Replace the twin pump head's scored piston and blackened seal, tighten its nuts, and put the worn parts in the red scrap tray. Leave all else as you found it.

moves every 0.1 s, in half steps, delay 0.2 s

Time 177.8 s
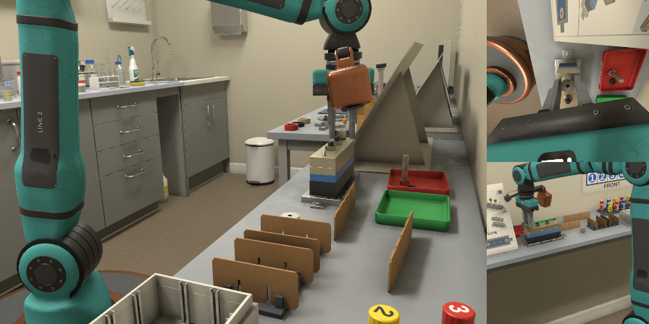C514 R547540454500600500595500469026

R498496499500642500500
R498496499500604500500
R498496499500562500500
hold
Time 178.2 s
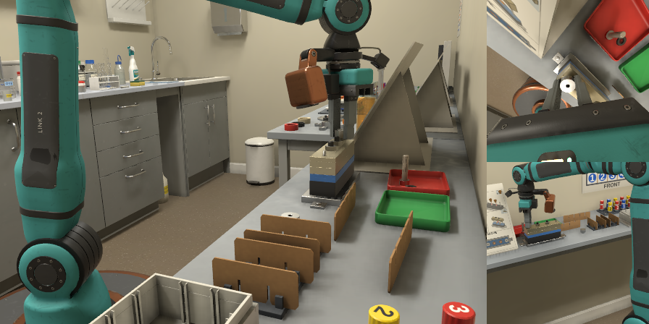C514 R547540454500600500545500411026

hold
hold
hold
R498496499500456500510
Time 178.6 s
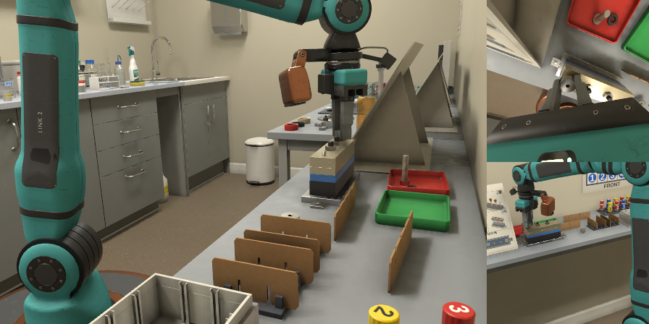C514 R547540454500600500520500402026

R498496499500412500507
R498496499500372500500
R497498501500356500500
R496498501500352500500
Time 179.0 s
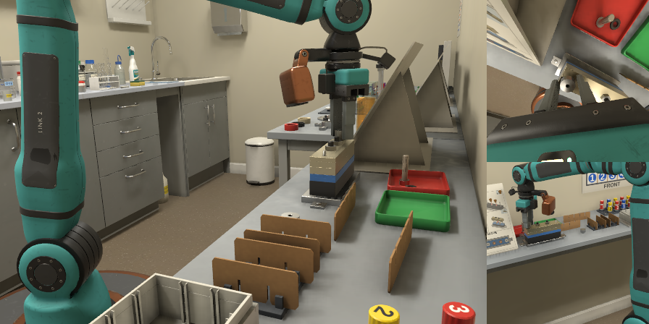C514 R547540454500600500535500406033

R496498501501352498500
R496498501501352498500
R497498501501352498500
R498498499498350499500
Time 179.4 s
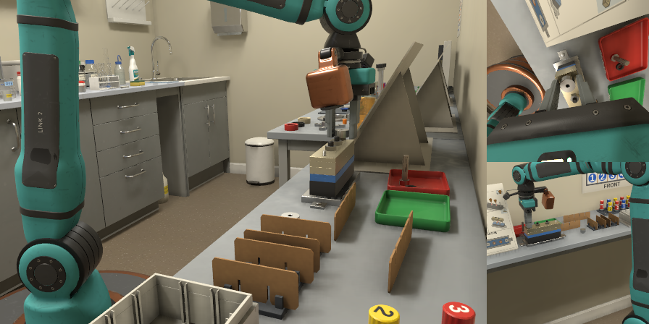C514 R547540454500600500590500457033

R498496499498350499500
R498496499498350499500
R497496501500366500487
R497498501501440498500
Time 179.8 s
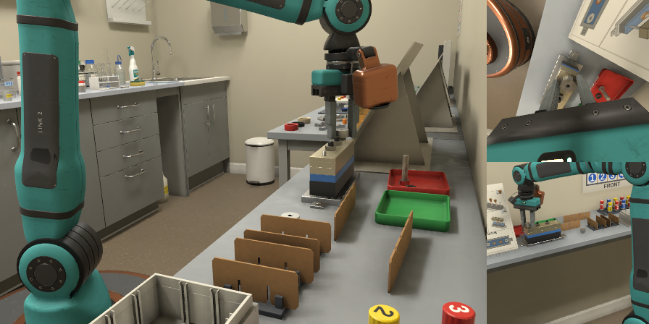C514 R547540454500600500594500534033

R497498501501526498500
R496498501501598498500
R496498501500632500500
R496498501502644501500
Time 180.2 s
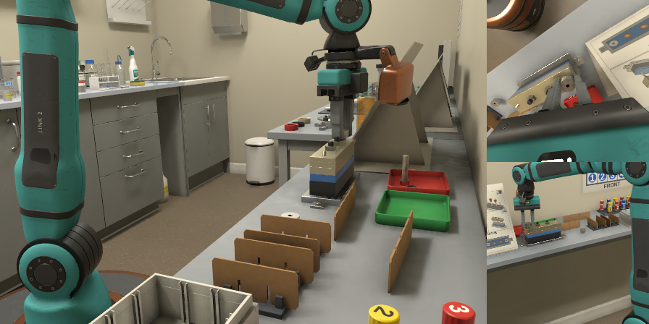C514 R547540454500600500569500572026

R496498501502648501500
R497498501500650500500
R497498501500650500500
R497498501500650500500
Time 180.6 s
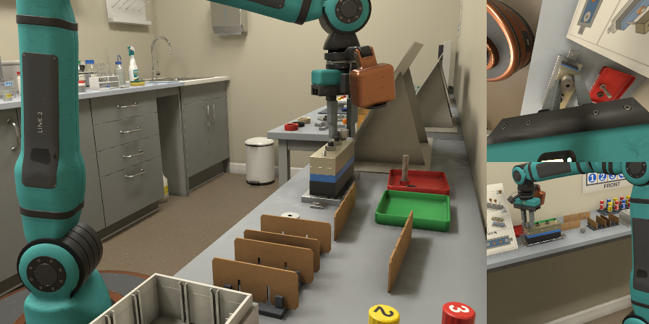C514 R547540454500600500600500509026

R497498501500650500500
R498498499500650500500
R498498499500642500500
R498498499500604500500
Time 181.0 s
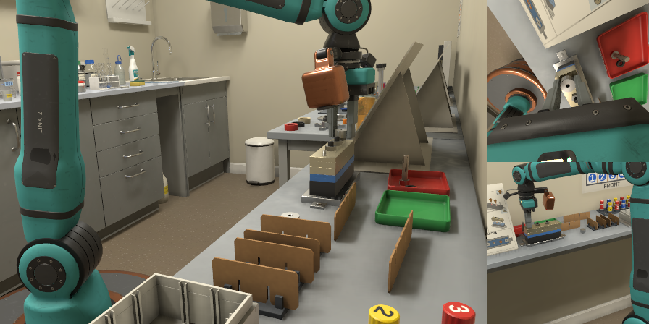C514 R547540454500600500576500435026

R498498499500562500500
hold
hold
hold
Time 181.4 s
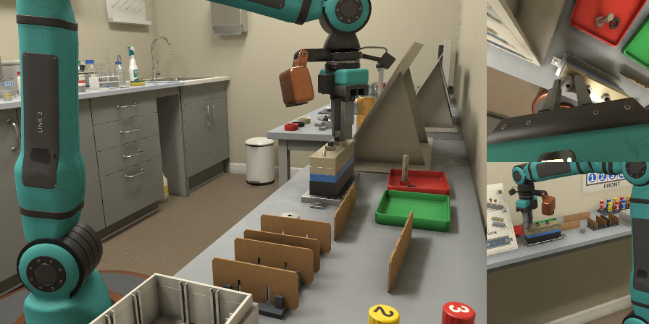C514 R547540454500600500523500403026

hold
R497498501500456500510
R497498501500412500507
R497498501500372500500
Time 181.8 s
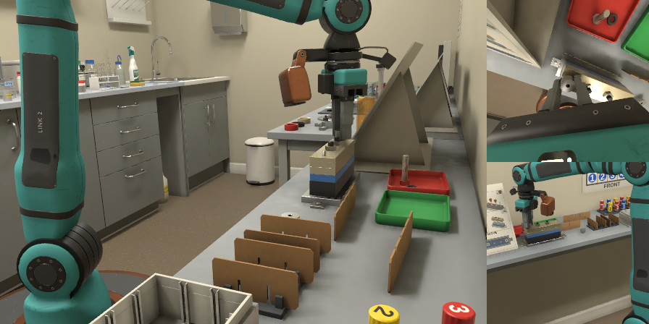C514 R547540454500600500519500402026

R496496499500358500500
R496496499500352500500
R496496499500352500500
R497498501501350498500
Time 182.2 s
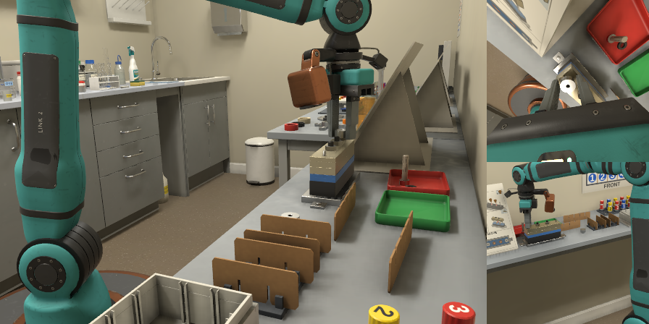C514 R547540454500600500567500425033

R497498501501352498500
R497498501501352498500
R498496499498352499500
R498496499498350499500
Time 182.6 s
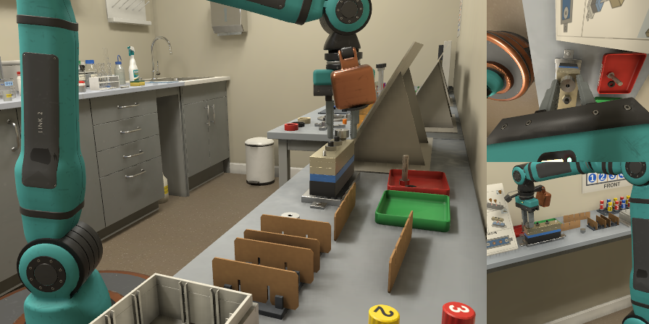C514 R547540454500600500600500495033

R498496499498366499487
R496498501500438500500
R496498501501526498500
R496498501501598498500
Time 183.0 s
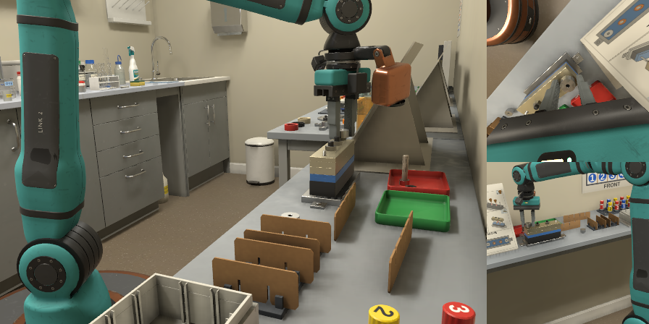C514 R547540454500600500574500567032

R496498501501634498500
R496498501502646501500
R496498501502650501500
R497498501502650501500
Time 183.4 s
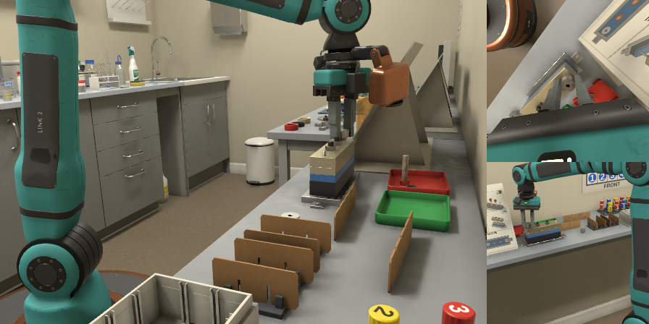C514 R547540454501600500588500547026

R497498501500652500500
R497498501500652500500
R497498501500650500500
R497498501502648501500
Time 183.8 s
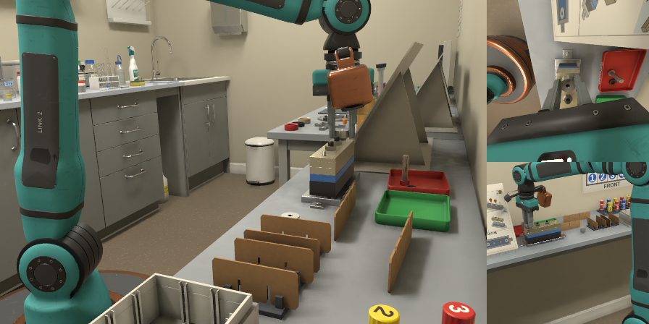C514 R547540454501600500595499470026

R497498501502642501500
R498498499502606501500
hold
hold
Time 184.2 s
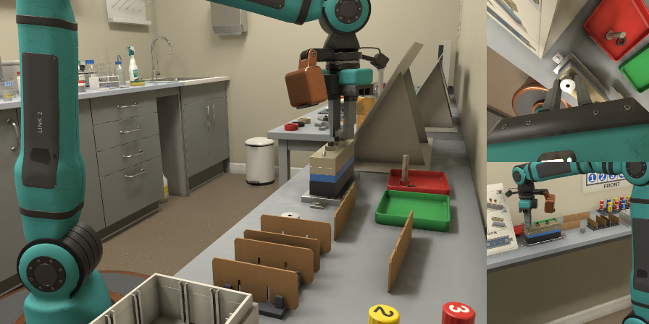C514 R547540454500600500545500411026

hold
hold
hold
R497498501500456500510
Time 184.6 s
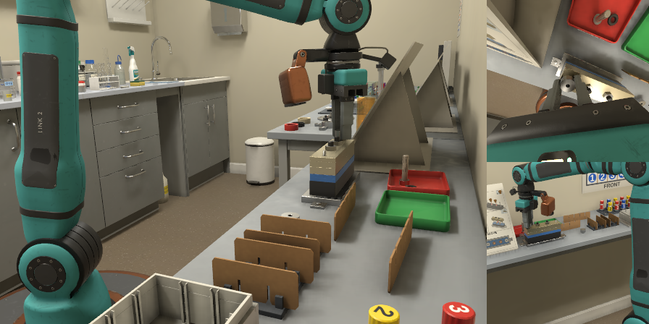C514 R547540454500600500520500402026

R497498501500412500507
R497498501500374500500
R496496501501358498500
R496496499501354498500
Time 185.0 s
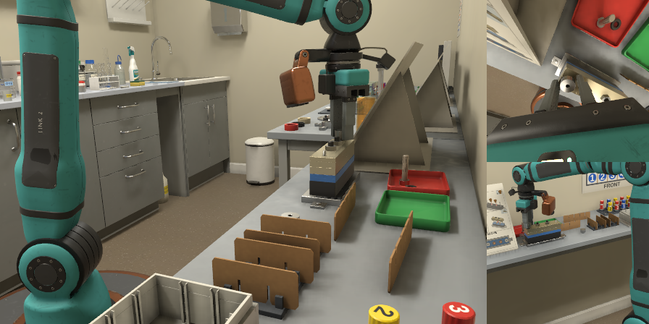C514 R547540454500600500535500406033

R496496499501352498500
R498496499498352499500
R497498501498350499500
R497498501498350499500
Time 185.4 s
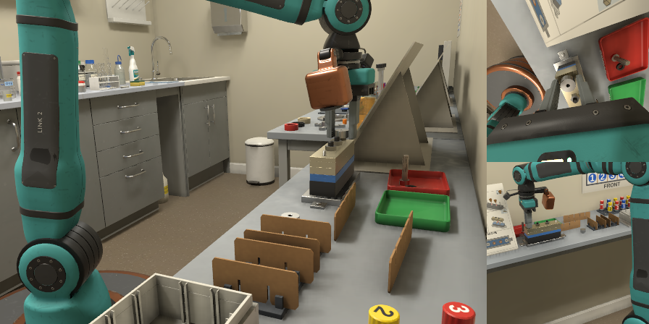C514 R547540454500600501590500457033

R497498501500350500500
R498496499501352498500
R498496499501366498488
R498496499501440498500
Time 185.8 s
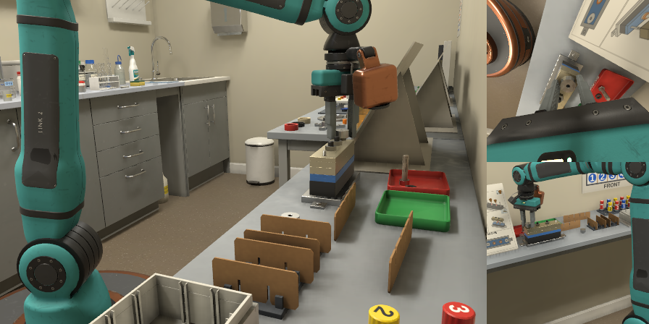C514 R547540454500600500594500534033

R496498501500526500500
R496498501500598500500
R496498501500632500494
R496498501500644500500
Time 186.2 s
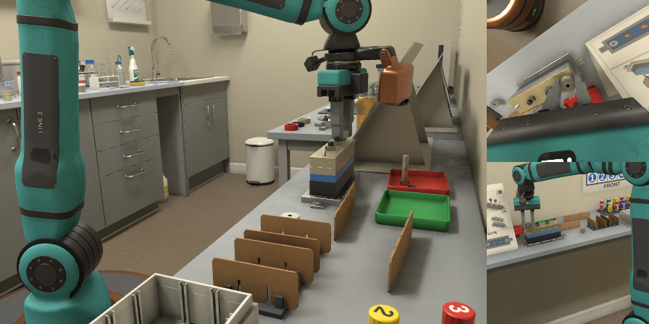C514 R547540454500600500569500572026

R496498501500648500500
R497498501500650500500
R497498501500650500500
R497498501500650500500
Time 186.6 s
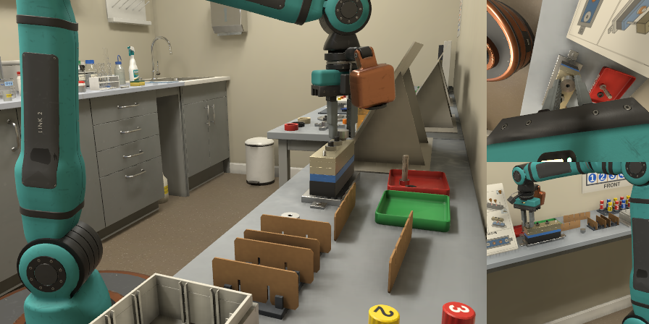C514 R547540454500600500600500509026

R498498499500650500500
R498498499500650500500
R498498499500642500500
R498498499500606500500
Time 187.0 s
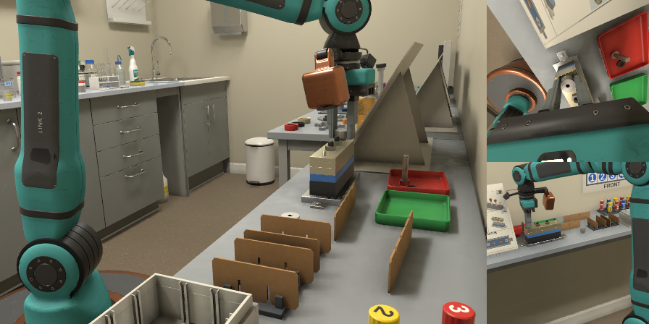C514 R547540454500600500576500435026

hold
hold
hold
hold
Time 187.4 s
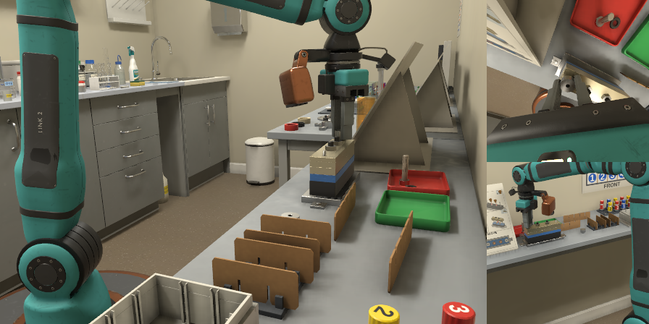C514 R547540454500600500523500403026

hold
R497498501500456500510
R497498501500412500507
R497498501500374500500
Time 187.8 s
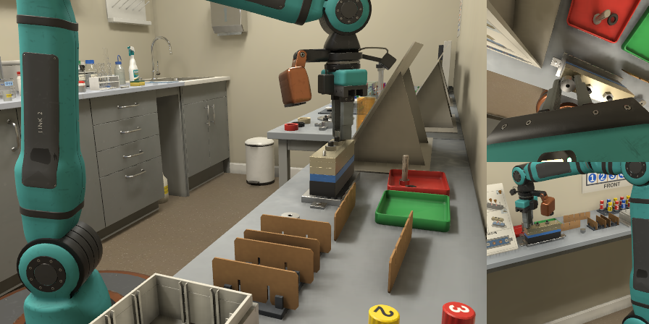C514 R547540454500600500520500402026

R496496501500358500500
R496496499501354498500
R496496499501352498500
R498496499501352498500
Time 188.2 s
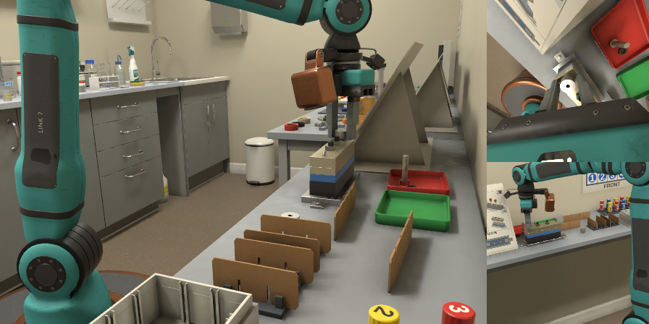C514 R547541454500600500573500432033

R497498501498350499500
R497498501498350499500
R497498501498350499500
R498496499500352500500
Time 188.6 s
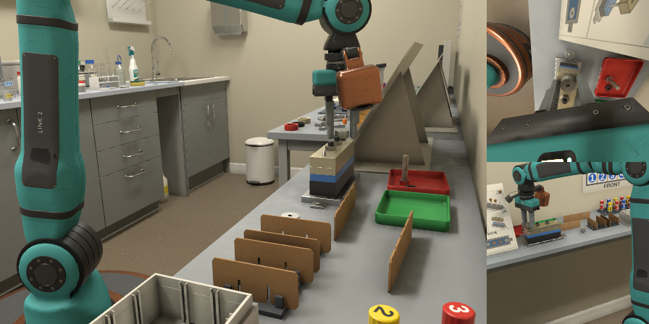C514 R547540454500600500600500505033

R498496499500366500487
R498496499501440498500
R496498501501526498500
R496498501501598498500
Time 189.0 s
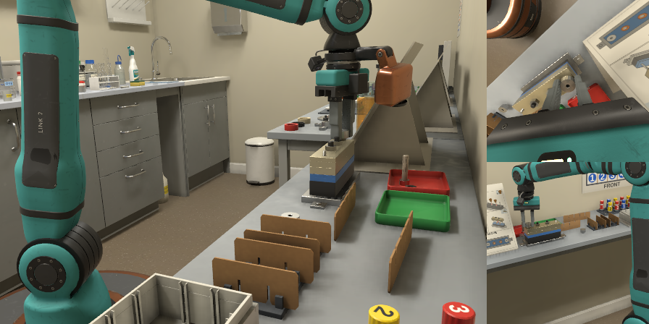C514 R547540454500600500569500572026

R496498501500632500500
R496498501500644500500
R496498501500648500500
R496498501500650500500
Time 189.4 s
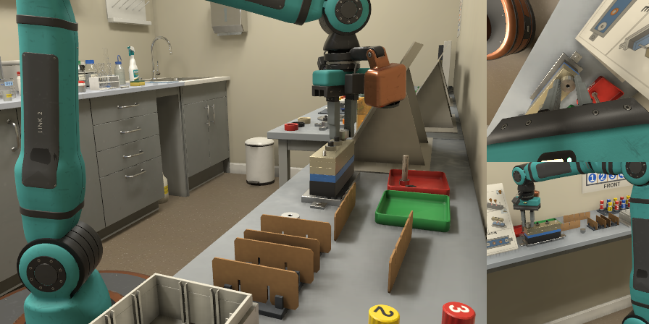C514 R547540454500600500593500537026

R496498501500650500500
R496498501500650500500
R496498501501650498500
R496498501501652498500
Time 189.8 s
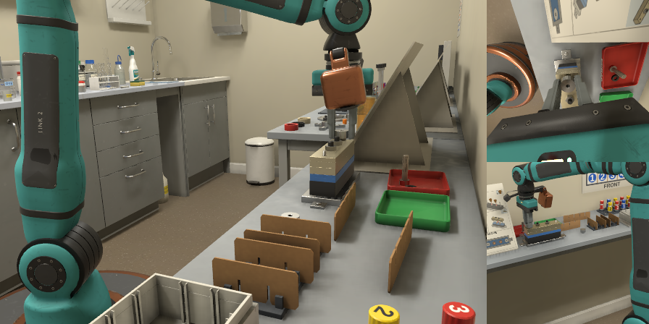C514 R547540454500600500592500461026

R496498501501644498500
R496498501502608501500
hold
hold
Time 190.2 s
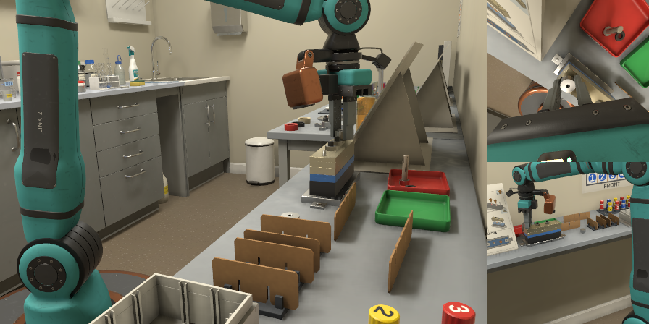C514 R547541454501600500538499407026

hold
hold
hold
R498498499500500500500
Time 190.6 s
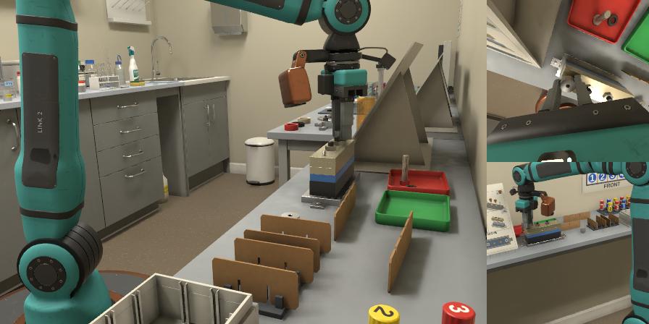C514 R547541454501600500520500402026

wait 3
R497498501500458500510
R496498501500414500507
R496496501500374500500
R496496501500358500500
R497496501500352500500
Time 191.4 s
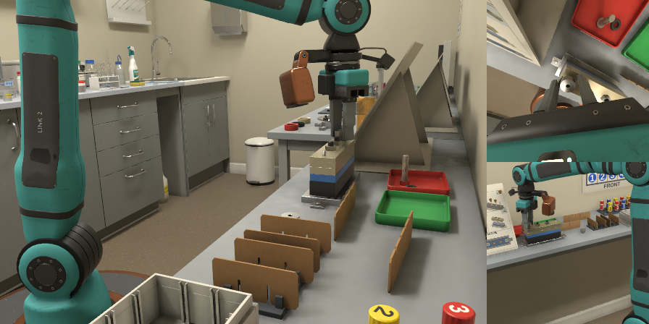C514 R547541454501600500535500406033

R498498499500352500500
R498498499498352499500
R498498499498352499500
R497496501498350499500
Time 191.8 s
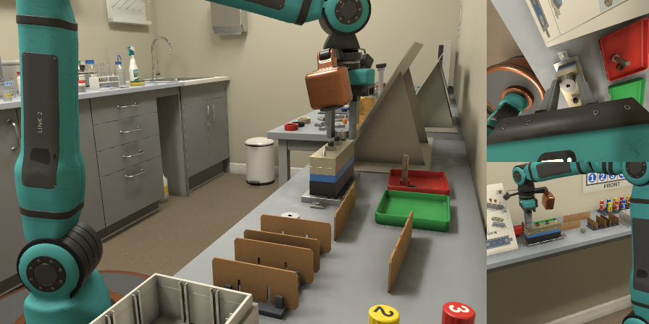C514 R547541454500600500590500457033

R497496501500350500500
R497496501500350500500
R498498499501366498487
R498498499501440498500
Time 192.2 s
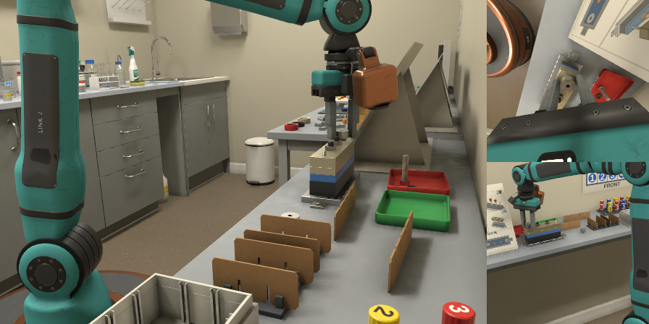C514 R547541454500600500594500534033

R498498499501526498500
R498498499501598498500
R498498499501632498500
R498498499500644500500
